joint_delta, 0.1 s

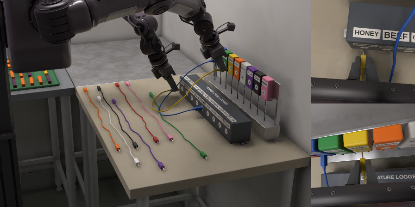R joints 99 -7 -127 49 -43 10 -19, 713 51 165, 47 16 -87, -1 -98 -18, 11. L joints 89 41 -120 93 -40 -24 -44, 586 205 42, 47 -1 -88, -1 -100 0, 11. Torso joints 802. Base. Camera -126 -1575 812, 31 86 -40, 94 -33 0

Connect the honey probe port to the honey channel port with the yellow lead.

R482483504444493518473489 L498488505475499513495489 T499 B500500500
